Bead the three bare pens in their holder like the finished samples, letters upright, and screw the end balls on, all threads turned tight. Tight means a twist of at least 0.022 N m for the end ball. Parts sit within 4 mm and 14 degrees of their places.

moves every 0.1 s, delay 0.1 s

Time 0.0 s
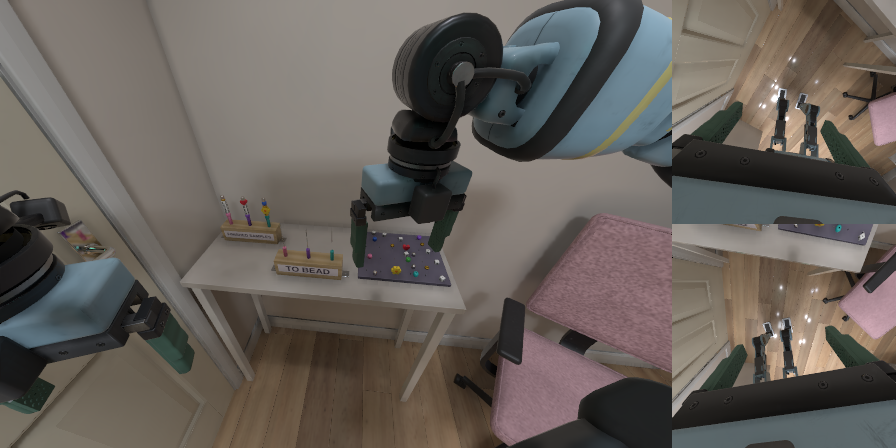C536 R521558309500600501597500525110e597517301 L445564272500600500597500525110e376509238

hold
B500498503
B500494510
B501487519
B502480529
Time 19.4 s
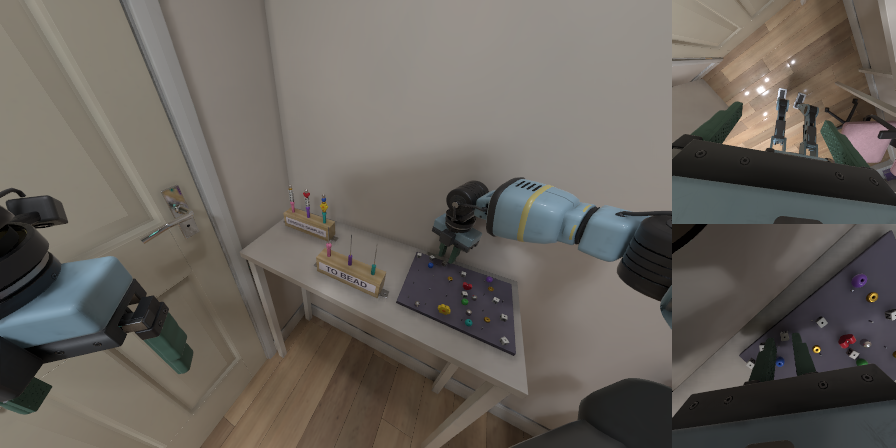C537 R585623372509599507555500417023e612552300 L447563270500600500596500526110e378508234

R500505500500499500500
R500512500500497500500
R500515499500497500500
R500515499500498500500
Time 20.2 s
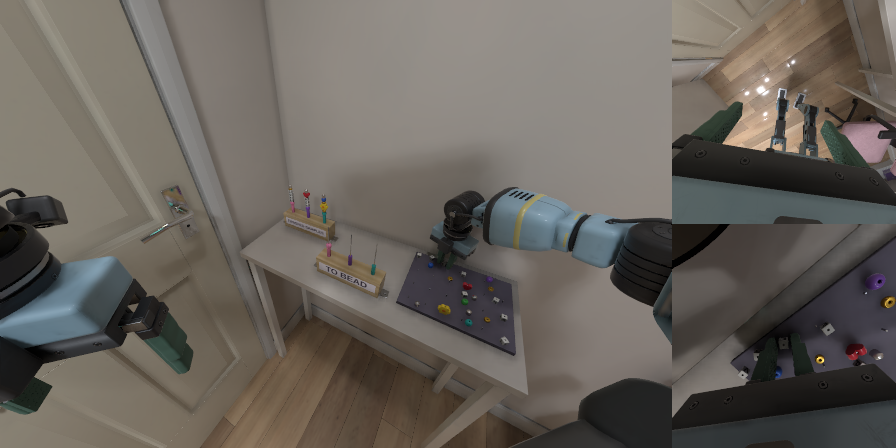C537 R585630372509599507559500419020e611555301 L447563270500600500596500526110e378508234

hold
R500500500500500500495
hold
R500500500500500500496
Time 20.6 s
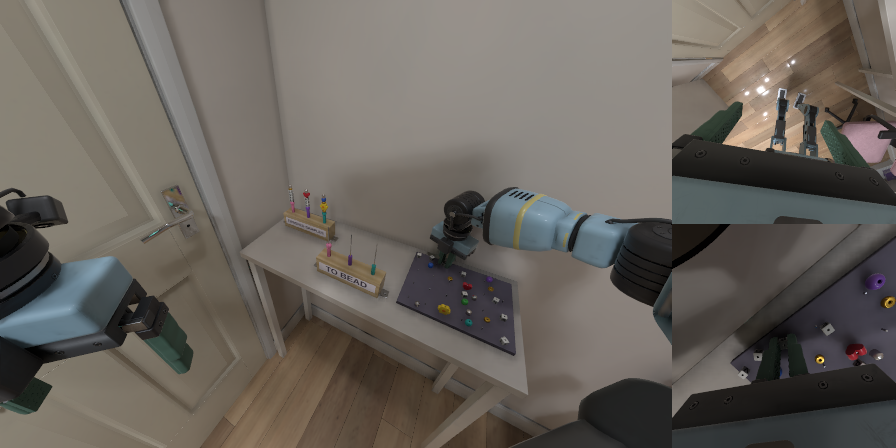C537 R585630372509599507559500419012e611555301 L447563270500600500596500526110e378508235

hold
hold
R500493500
R499484500e501490500
R492475500500499500500
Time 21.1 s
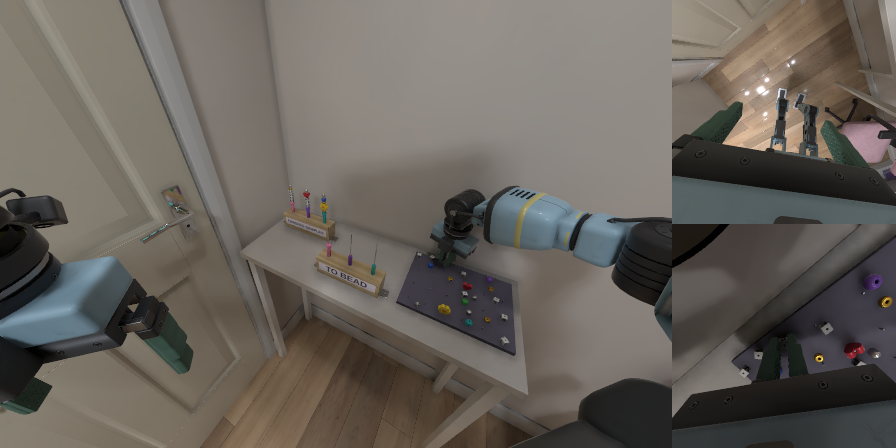C537 R585627372509599507559500419011e611553300 L447563270500600500596500526110e378508234

R483472500500497500500
R470474499499495500500
R458477499499494500500
R452479499500493500500
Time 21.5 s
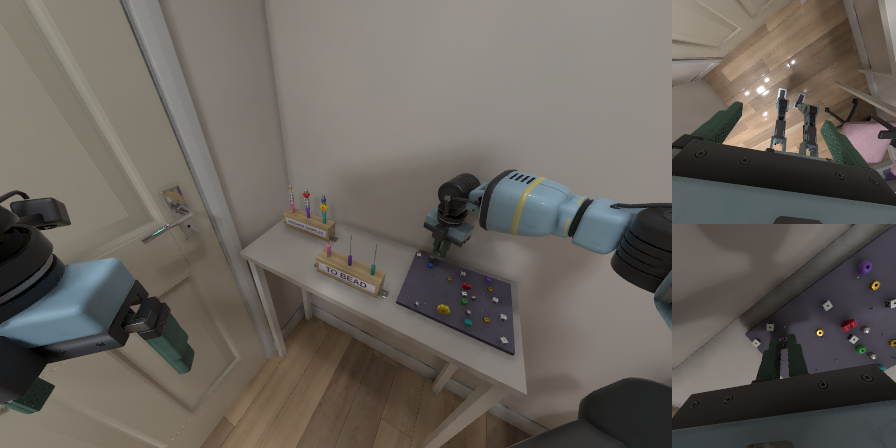C537 R570614373509599507563500423011e607549304 L446563273500600500597500525110e377508239

R451480499500493500500
R451480499500493500500
R451480499500493500500
R451480499500492500500e470489513
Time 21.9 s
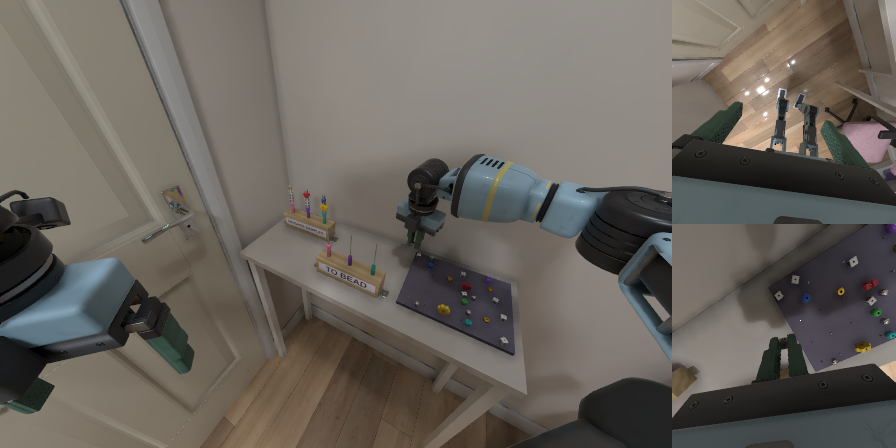C537 R552607372508599508570500429011e597546309 L446563273500600500597500525110e377508239

R451479499500492500500e466487513
R451480499500493500500
R451479500500493501500
R451481499500493500500
